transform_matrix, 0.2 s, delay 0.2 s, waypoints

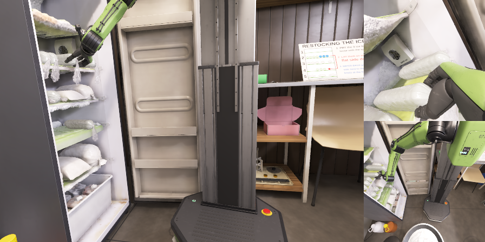R 66 -755 1025, 21 -91 -37, -98 -21 -4, 38, tips 14 21 126, 21 75 127, 3 73 127, -11 45 112. Base. Camera 840 102 882, -92 -33 -19, -33 94 -5
matrix: 0.042 -0.976 0.212 0.066 -0.366 -0.213 -0.906 -0.755 0.930 -0.040 -0.367 1.025; gripper: 0.038; thumb: 0.014 0.021 0.126; index: 0.021 0.075 0.127; middle: 0.003 0.073 0.127; ring: -0.011 0.045 0.112
base: 0.000 0.000 0.000

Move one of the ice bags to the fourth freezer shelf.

matrix: 0.060 -0.976 0.211 0.064 -0.349 -0.219 -0.911 -0.758 0.935 -0.019 -0.354 1.031; gripper: 0.024; thumb: 0.014 0.031 0.125; index: 0.021 0.071 0.127; middle: 0.003 0.071 0.127
base: 0.000 0.000 0.001
